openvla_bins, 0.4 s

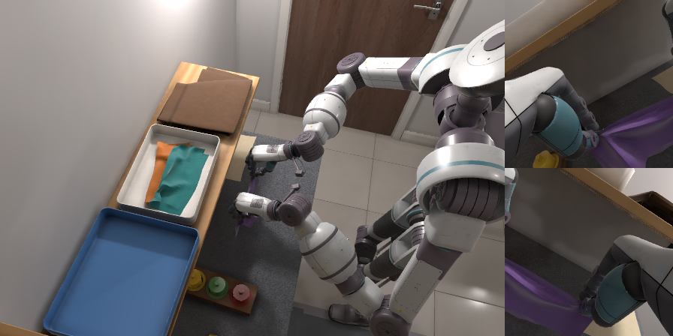R 3 12 1635, -37 52 77, -90 -39 -16, 0, tips 21 41 153, 29 57 153, 7 56 152. L -43 157 1528, -34 42 84, 90 39 17, 0, tips 21 -41 152, 29 -58 153, 6 -55 151. Base. Camera 1522, 4 -58 -82

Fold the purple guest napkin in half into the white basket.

143 128 121 124 137 120 0 128 128 128 128 128 128 128 128 128 144 128 121 125 137 121 0 128 128 128 128 128 128 128 128 128 128 128 128
